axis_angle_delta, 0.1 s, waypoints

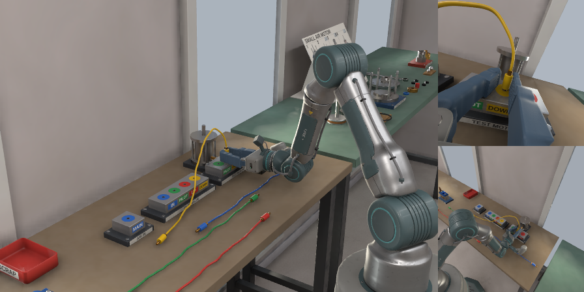R 544 -417 914, 93 -36 -7, -36 -93 -1, 20. Camera 173 1267 1664, 21 -90 -39, -97 -23 0

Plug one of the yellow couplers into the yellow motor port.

position: 0.1 0.0 0.0; rotation: 0.00 1.00 0.10 0.6; gripper: 2.0
